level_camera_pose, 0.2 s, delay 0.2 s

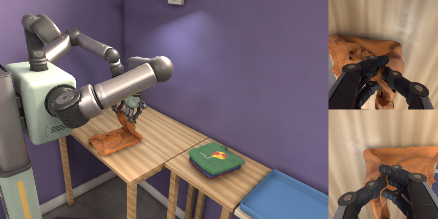R -129 636 1195, -8 100 3, -72 -4 -69, 0, tips 0 -4 142, 23 3 144, 0 13 147, -23 2 144. L -227 636 1301, 2 100 -9, 73 4 68, 0, tips 0 6 144, 23 0 144, 0 -12 148, -23 -1 144. Base. Camera 788, 3 43 90, 100 -6 0
R468659549492600503428496431000t500500500i500500500m500500500r500500500 L443659575502600491573504568000t500500500i500500500m500500500r500500500 B500500500

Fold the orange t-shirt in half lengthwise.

R462662544489599501428493431000t500507497i500501500m500491496 L438662570500599489573508568000t500490495m500512496r500502499
